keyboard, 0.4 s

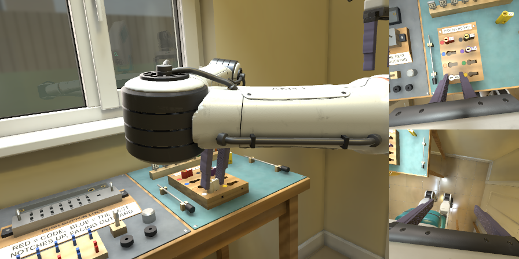R 510 28 740, 0 100 0, 84 0 55, 128. L 21 266 597, -15 98 16, 83 4 56, 33. Base. Camera 1174, -2 22 98, 100 9 0

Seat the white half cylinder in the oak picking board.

L> a1 f3 s1 i1 l1 x10
